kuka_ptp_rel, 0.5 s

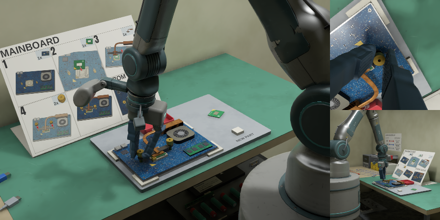R joints -36 32 125 14 14 55, 398 288 55, 8 13 -99, 51 84 16, 16. Torso joints 205. Camera -555 439 710, 85 -20 -49, -26 -96 -5

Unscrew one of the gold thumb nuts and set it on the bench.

PTP_REL {A1 2.21, A2 1.38, A3 -3.27, A4 8.35, A5 9.16, A6 -61.27}
GRIP(0.3)
